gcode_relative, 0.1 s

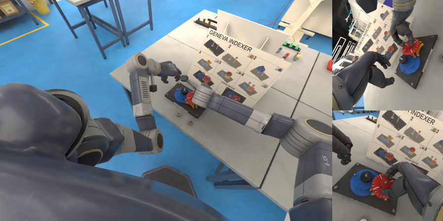R 549 70 83, 13 28 -95, 96 -28 5, 37, tips 15 21 124, 24 73 125, 6 73 125, -11 43 56, -22 41 51. L 548 213 136, 35 1 -94, -63 75 -22, 36, tips 15 -21 125, 23 -72 125, 6 -72 125, -10 -40 66, -22 -39 59. Camera 95 29 660, 45 22 -87, 43 -90 0

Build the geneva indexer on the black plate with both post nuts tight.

T1 G91 G1 X-0.2 Y-5.6 Z11.0 A-0.5 B-0.2 C0.2 S43.3
T1 M100 (ring) 0.0 -0.3 1.9
T1 M100 (little) 0.5 -1.0 1.8
T2 G91 G1 X-3.2 Y-2.6 Z0.5 A-0.3 B0.5 C0.2 S35.2
